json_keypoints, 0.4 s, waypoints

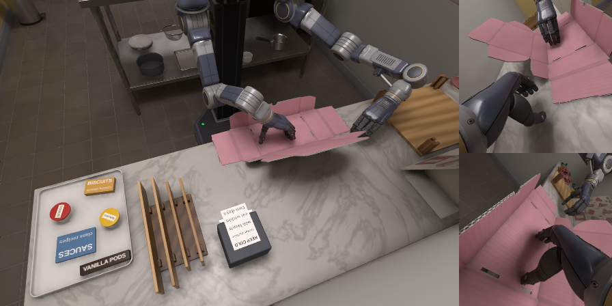R 564 -40 835, 19 1 -98, 0 100 1, 96, tips 15 -9 123, 21 102 125, 4 103 125, -12 102 122, -28 102 104. L 643 272 863, 4 -15 -99, -30 94 -15, 51, tips 15 -14 124, 21 -80 126, 4 -80 126, -12 -81 122, -28 -83 109. Base. Camera 1029 -406 1567, -52 20 -83, 33 94 3
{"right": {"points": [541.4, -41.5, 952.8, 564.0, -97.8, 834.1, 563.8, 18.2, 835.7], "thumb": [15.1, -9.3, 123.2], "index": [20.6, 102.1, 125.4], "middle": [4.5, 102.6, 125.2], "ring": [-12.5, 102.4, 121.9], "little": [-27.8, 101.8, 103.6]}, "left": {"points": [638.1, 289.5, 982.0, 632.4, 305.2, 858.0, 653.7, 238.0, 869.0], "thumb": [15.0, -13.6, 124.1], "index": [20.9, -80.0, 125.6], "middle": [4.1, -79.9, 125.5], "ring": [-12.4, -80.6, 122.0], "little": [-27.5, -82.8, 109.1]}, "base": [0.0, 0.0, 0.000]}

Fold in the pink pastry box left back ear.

{"right": {"points": [541.8, -40.2, 937.4, 563.1, -91.6, 819.5, 562.6, 10.2, 819.0], "thumb": [19.5, -4.3, 124.3], "index": [22.7, 96.7, 126.9], "middle": [3.5, 99.6, 126.2], "ring": [-12.5, 102.6, 121.8], "little": [-27.9, 101.3, 104.2]}, "left": {"points": [646.2, 288.8, 976.0, 641.3, 305.1, 851.9, 663.3, 237.6, 863.0], "thumb": [15.0, -12.9, 124.4], "middle": [4.0, -80.4, 125.5], "ring": [-12.4, -80.5, 122.0], "little": [-28.2, -82.6, 109.1]}, "base": [0.1, 0.1, 0.000]}
